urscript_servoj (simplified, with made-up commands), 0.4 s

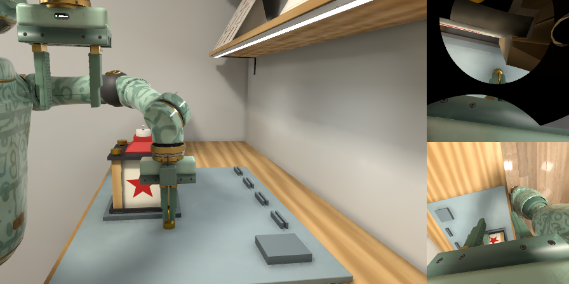R joints 144 64 -95 116 -114 145 90, 363 -302 292, 0 0 -100, -100 0 0, 55. L joints 106 -17 -105 55 -104 95 -51, 503 -132 41, 1 0 -100, 100 -3 1, 3. Torso joints 273. Base. Camera 487 -805 322, 16 97 -18, 99 -16 2
right: servoj([2.5127, 1.1224, -1.6630, 2.0333, -1.9944, 2.5327, 1.5649])
right: rq_move(128)
left: servoj([1.8521, -0.2917, -1.8357, 0.9527, -1.8231, 1.6580, -0.8930])
left: rq_move(247)
set_torso([0.273])
set_base([0.000, 0.000, 0.0000])

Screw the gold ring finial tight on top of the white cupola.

left: servoj([1.8751, -0.2854, -1.8272, 0.9641, -1.8152, 1.6750, -0.8931])
left: rq_move(255)
